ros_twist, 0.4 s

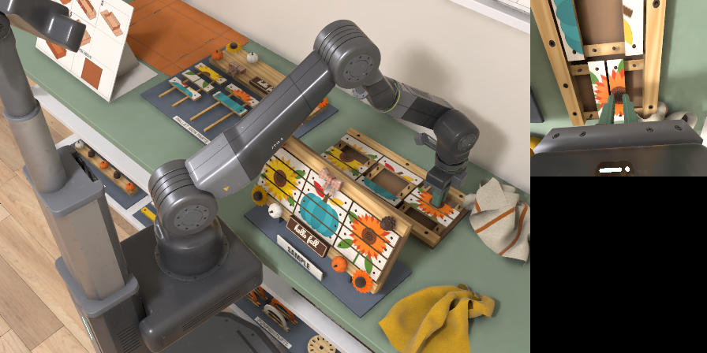R 645 -222 49, 0 -1 -100, 99 14 0, 14. Base. Camera -300 -776 1229, 40 55 -73, 79 -61 -2

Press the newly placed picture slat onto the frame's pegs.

twist: {linear: {x: -0.001, y: 0.000, z: -0.020}, angular: {x: 0.00, y: 0.00, z: 0.00}}
gripper: {position: 0.014}
cmd_vel: {linear: {x: 0.000, y: 0.000}, angular: {z: 0.000}}
